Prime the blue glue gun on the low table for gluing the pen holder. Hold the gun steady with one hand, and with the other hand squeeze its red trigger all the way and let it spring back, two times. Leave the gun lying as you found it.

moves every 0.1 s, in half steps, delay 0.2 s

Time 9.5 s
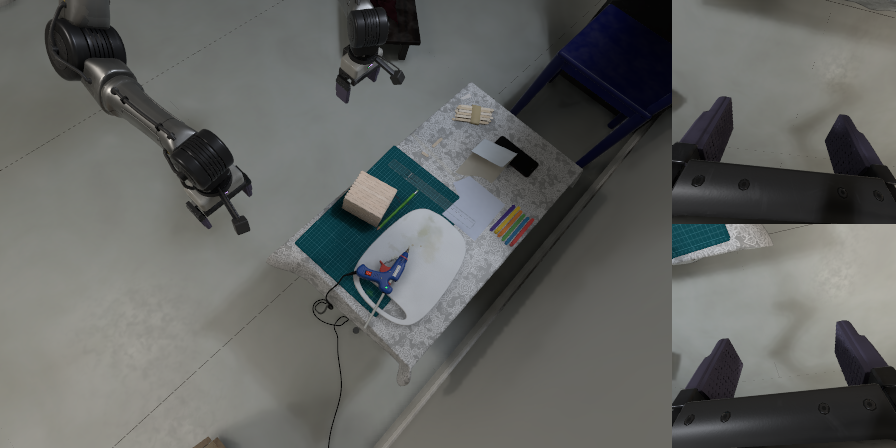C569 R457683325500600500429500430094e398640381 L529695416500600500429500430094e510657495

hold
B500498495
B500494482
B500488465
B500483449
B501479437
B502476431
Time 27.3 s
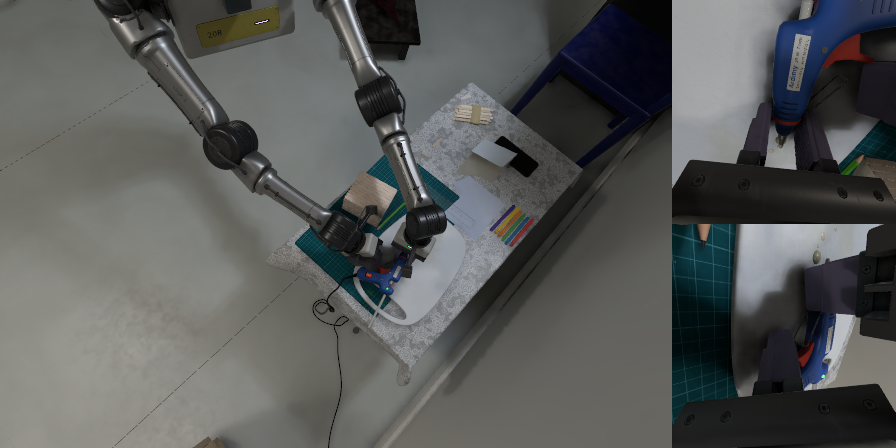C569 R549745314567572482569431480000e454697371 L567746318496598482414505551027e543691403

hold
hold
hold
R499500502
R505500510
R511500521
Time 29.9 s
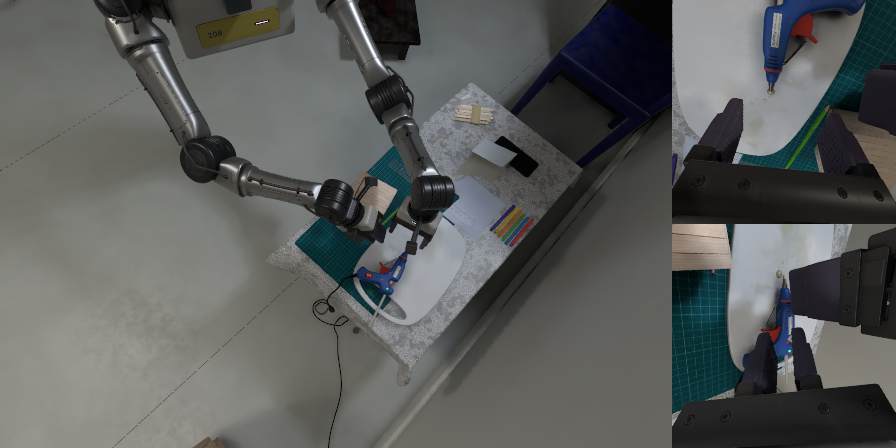C569 R543719326567572481569431480027e436704362 L563720328496598482415506552084e553701414

R465478528501498498540e461510488 L484478542e531510530
R479490515500498500540 L492490525
R492496505500500500535
hold
hold
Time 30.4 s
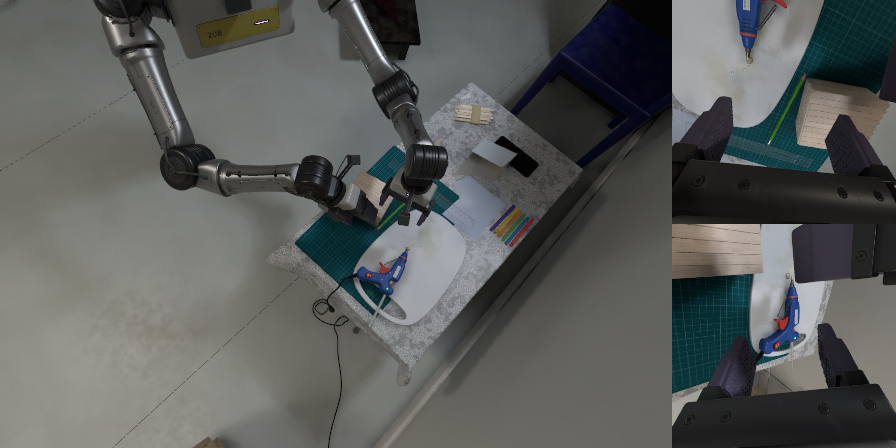C569 R534713333567572481569430480068e428706360 L559713339496598482414506551094e557704420

L500500500
hold
hold
hold
hold
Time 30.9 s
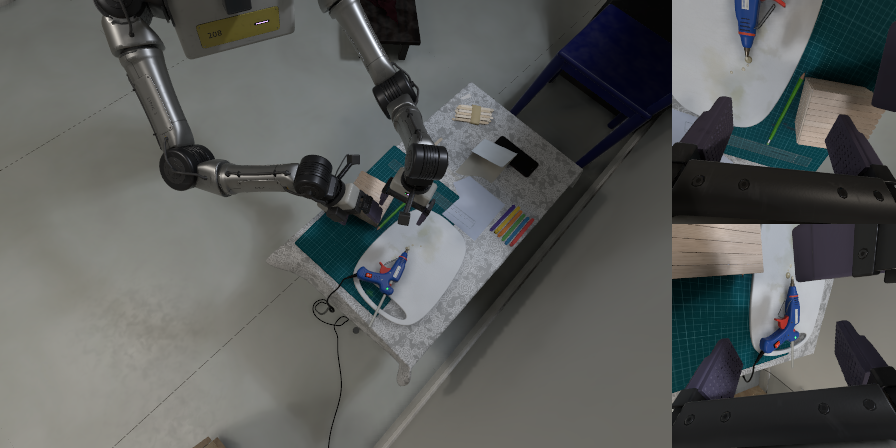C569 R533713332567572481569430480094e428706360 L559713339496598483414505551094e557704420

hold
hold
hold
hold
hold
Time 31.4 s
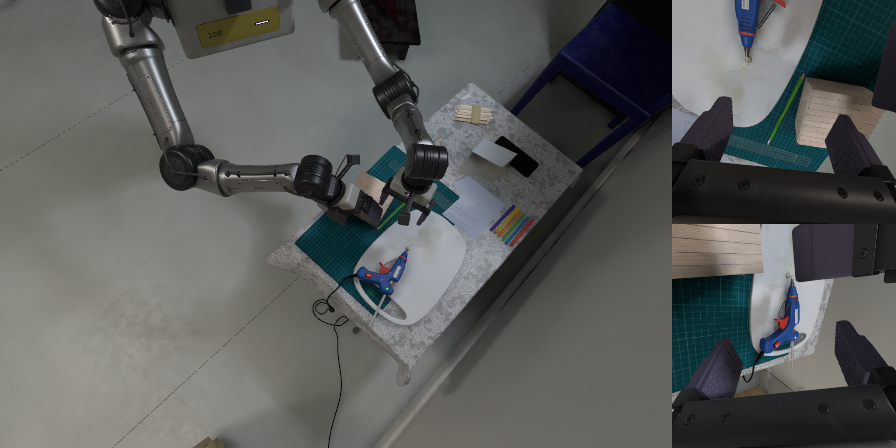C569 R534713332567572481569430480094e428706360 L559713339496598483414505551094e557704420

hold
hold
hold
hold
hold
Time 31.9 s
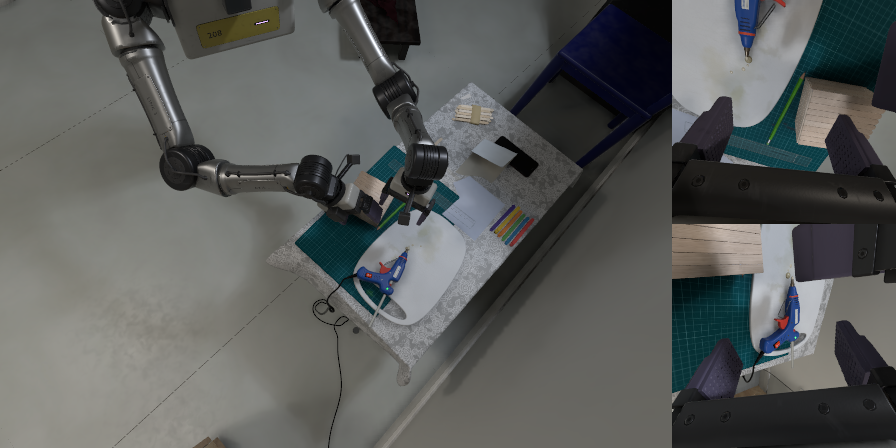C569 R534713332567572481569430480094e428706360 L559713339496598483414505551094e557704420

done
